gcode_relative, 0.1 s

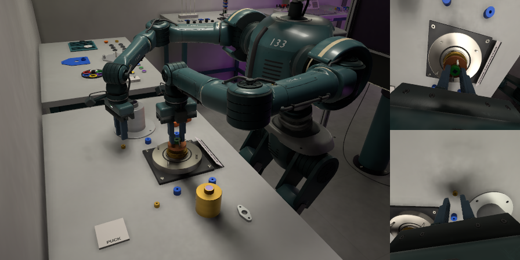R 536 -149 58, 1 0 -100, 26 -96 0, 26. L 394 -8 89, -1 0 -100, -100 -2 1, 23. Base. Camera 676 739 593, -36 -78 -51, -91 40 2

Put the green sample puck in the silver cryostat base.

T2 G91 G1 X0.1 Y0.3 Z-2.3 A0.0 B0.0 C0.0 S0.0
